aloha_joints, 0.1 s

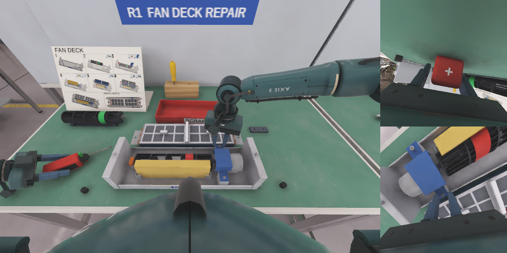R joints 100 30 -112 104 -81 73 88, 417 -107 77, -8 -1 -100, 31 95 -3, 22. L joints 93 92 -135 83 -9 57 -121, 360 452 23, 43 -74 -52, 86 51 0, 62. Torso joints 367. Base. Head 0 47. Camera 109 0 494, 68 0 -73, 0 -100 0
[1.624, 1.614, -2.351, 1.447, -0.151, 0.989, -2.117, 0.56, 1.737, 0.524, -1.960, 1.812, -1.419, 1.277, 1.537, 0.20, 0.367, 0.000, 0.000, 0.000, -0.002, 0.821]

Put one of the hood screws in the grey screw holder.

[1.624, 1.614, -2.352, 1.447, -0.148, 0.990, -2.119, 0.56, 1.718, 0.521, -1.971, 1.811, -1.440, 1.260, 1.543, 0.20, 0.367, 0.000, 0.000, 0.000, 0.001, 0.820]
